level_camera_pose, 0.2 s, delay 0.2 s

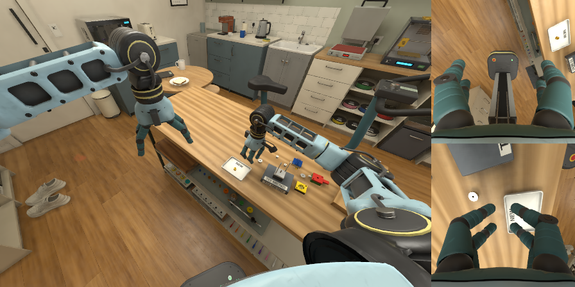R 162 520 425, 1 100 0, -75 0 -66, 22, tips 18 -19 131, 19 19 131, -19 20 131, -19 -19 131. L -142 293 296, 0 100 0, 94 0 35, 112, tips 19 66 131, 19 -66 131, -19 -66 131, -19 66 131. Base. Camera 605, 0 71 70, 100 0 0
R541630356501600500425500434022t500500500i500500500m500500500r500500500 L464573324500600500594500535112t500500500i500500500m500500500r500500500 B500500500

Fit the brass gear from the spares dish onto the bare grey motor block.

R521641356500600500419500441023i500501500r500499500
